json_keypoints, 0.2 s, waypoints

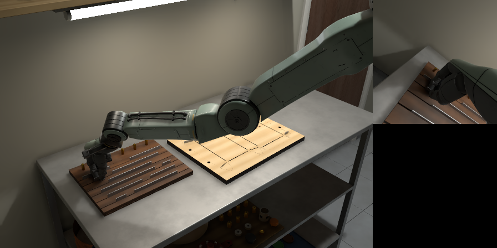R 675 442 36, 0 0 -100, 100 6 0, 0, tips 19 47 148, 30 63 150, 8 63 149, -14 49 75. Camera -299 771 798, 71 -49 -50, -57 -82 -1
{"arm": {"points": [674.3, 442.8, 155.7, 664.6, 441.7, 35.7, 684.6, 443.0, 35.7], "thumb": [19.1, 46.5, 148.0], "index": [30.5, 63.3, 150.0], "middle": [8.5, 63.5, 148.9], "ring": [-13.5, 48.6, 75.3]}}

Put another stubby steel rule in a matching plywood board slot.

{"arm": {"points": [674.4, 442.6, 154.4, 664.6, 441.4, 34.4, 684.6, 442.7, 34.5], "thumb": [20.2, 56.2, 145.2], "index": [29.8, 57.4, 148.0], "middle": [8.1, 60.6, 147.3], "ring": [-13.5, 48.6, 73.0]}}
